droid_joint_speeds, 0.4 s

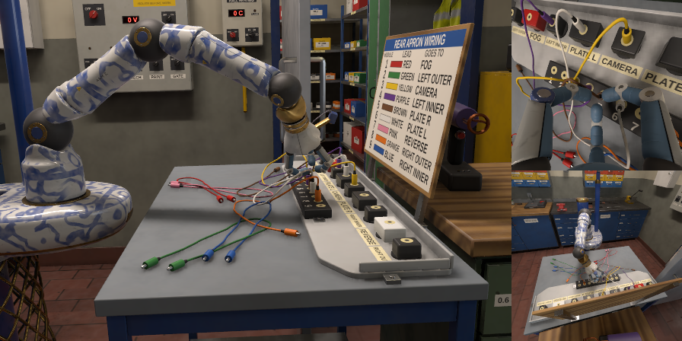R joints 8 48 -9 70 48 59 64, 700 -12 933, 32 48 -82, -12 -84 -54, 18, tips 0 -17 133, 15 9 133, -15 9 132. Torso joints 493. Base. Camera 520 -1176 1203, 3 97 -22, 100 -4 -3

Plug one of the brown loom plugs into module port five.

[0.00, 0.03, 0.01, 0.01, 0.01, -0.04, -0.02, 0.94, 0.000, 0.012, 0.000, -0.011, -0.008, 0.000, 0.011, -0.005, 0.000, 0.000, 0.000, 0.000, 0.000]
